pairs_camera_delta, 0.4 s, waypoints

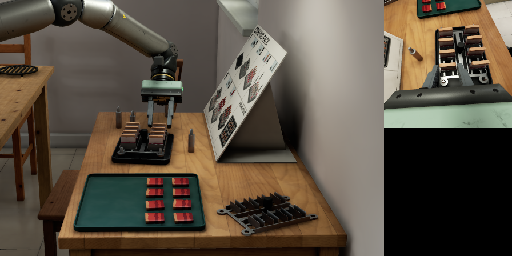R -87 -14 1641, -4 89 -45, -100 -3 3, 41. Base. Camera 564, 2 -95 -31

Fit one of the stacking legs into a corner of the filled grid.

position x=+1 y=-23 z=-5 rotation rx=+2.4 ry=+2.8 rz=-0.5 | base forward=+0 left=+0 turn_left=+0.0
